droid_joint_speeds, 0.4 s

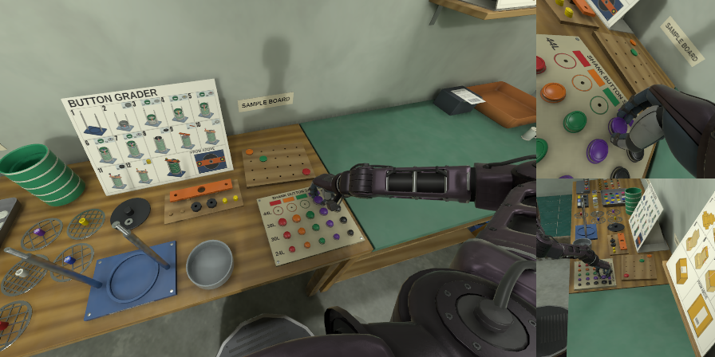R joints 68 80 -104 115 34 -32 56, 419 -305 24, 0 0 -100, 98 19 0, 22, tips 13 19 104, 21 54 106, 5 55 106, -9 35 50, -18 34 45. Torso joints 667. Base. Head -20 51. Camera 122 -29 583, 59 -21 -78, -34 -94 0

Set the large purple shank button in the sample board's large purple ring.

[0.00, 0.00, 0.00, 0.00, 0.00, 0.00, 0.01, 0.74, -0.002, -0.020, 0.002, 0.003, 0.018, 0.004, 0.000, 0.006, 0.001, 0.000, 0.000, 0.000, 0.000, 0.000, 0.000, 0.000, 0.000, 0.000, 0.000, 0.00, 0.00]
